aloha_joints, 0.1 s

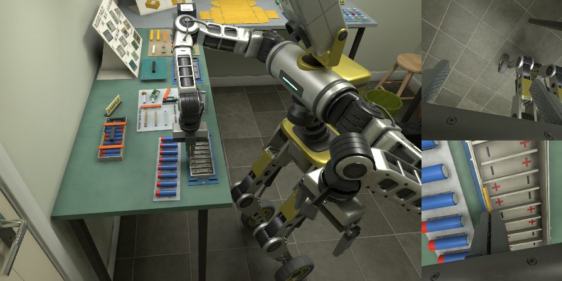R joints 103 27 -116 106 -84 68 3, 403 -87 860, 0 -1 -100, -95 30 0, 2. L joints 112 89 -82 117 -75 116 -144, 300 400 1059, 0 0 -100, 6 -100 0, 110. Torso joints 372. Base. Camera 658 625 1623, -31 -66 -68, -92 40 2
[1.953, 1.551, -1.435, 2.049, -1.309, 2.026, -2.519, 1.00, 1.798, 0.464, -2.033, 1.857, -1.468, 1.178, 0.060, 0.02, 0.372, 0.000, 0.000, 0.000]

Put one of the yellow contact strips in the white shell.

[1.953, 1.550, -1.435, 2.049, -1.309, 2.026, -2.520, 1.00, 1.798, 0.464, -2.033, 1.857, -1.468, 1.179, 0.060, 0.12, 0.372, 0.000, 0.000, 0.000]
